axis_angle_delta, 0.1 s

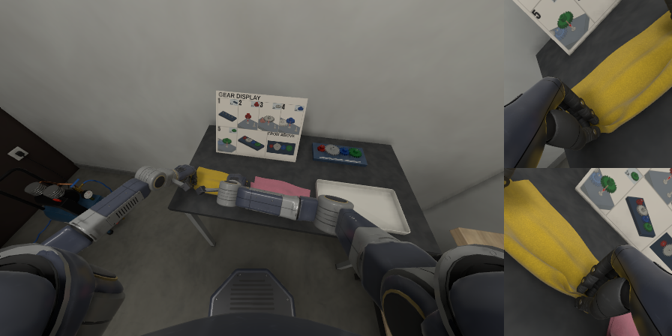R 473 81 17, 4 -1 -100, 100 -2 4, 3, tips 15 30 126, 21 48 125, 4 49 126, -12 48 122, -28 50 109. L 515 268 17, 4 -1 -100, -93 36 -4, 1, tips 16 -34 125, 21 -50 125, 4 -51 125, -13 -47 122, -27 -50 110. Base. Head 0 53. Camera 105 2 668, 61 0 -80, 0 -100 0

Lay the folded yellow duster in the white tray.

right position: 0.3 -0.1 -0.2; rotation: -0.64 -0.67 -0.37 0.2; gripper: 0.0; thumb: 0.1 1.6 -0.4; index: -0.1 -0.3 -0.1; middle: 0.0 -0.3 -0.2; ring: 0.0 0.0 0.0; little: 0.0 -0.1 0.0
left position: 0.2 0.1 -0.2; rotation: 0.84 -0.54 0.08 0.1; gripper: 0.0; thumb: 0.1 -1.7 -0.5; index: -0.1 0.9 -0.3; middle: 0.0 0.3 -0.1; ring: 0.0 0.0 0.0; little: 0.0 0.0 0.0
base: 0.0 0.0 0.0
